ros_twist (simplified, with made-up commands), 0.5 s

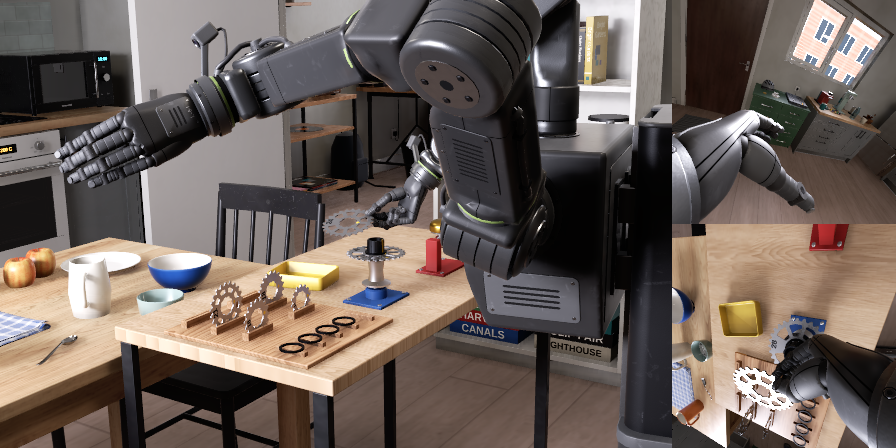R 483 -436 168, 76 60 -25, -3 -34 -94, 0, tips 13 34 104, 20 43 105, 5 43 105, -8 35 47, -18 35 43. L 450 405 425, 89 4 -45, 4 -100 0, 81, tips 13 10 103, 18 -89 104, 3 -89 105, -11 -90 102, -24 -88 86. Base. Camera -186 1182 567, 41 -88 -23, -91 -41 -3

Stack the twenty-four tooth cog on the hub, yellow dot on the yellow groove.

right_twist: {linear: {x: -0.063, y: -0.056, z: -0.045}, angular: {x: 0.27, y: 0.21, z: -0.34}}
right_gripper: {position: 0.000}
right_thumb: {thumb_x: 0.000, thumb_y: 0.000, thumb_z: 0.000}
right_index: {index_x: 0.000, index_y: 0.000, index_z: 0.000}
right_middle: {middle_x: 0.000, middle_y: 0.000, middle_z: 0.000}
right_ring: {ring_x: 0.000, ring_y: 0.000, ring_z: 0.000}
right_little: {little_x: 0.000, little_y: 0.000, little_z: 0.000}
left_twist: {linear: {x: 0.000, y: -0.001, z: 0.000}, angular: {x: 0.00, y: 0.00, z: 0.00}}
left_gripper: {position: 0.081}
left_thumb: {thumb_x: 0.000, thumb_y: 0.000, thumb_z: 0.000}
left_index: {index_x: 0.000, index_y: 0.000, index_z: 0.000}
left_middle: {middle_x: 0.000, middle_y: 0.000, middle_z: 0.000}
left_ring: {ring_x: 0.000, ring_y: 0.000, ring_z: 0.000}
left_little: {little_x: 0.000, little_y: 0.000, little_z: 0.000}
cmd_vel: {linear: {x: 0.000, y: 0.000}, angular: {z: 0.000}}
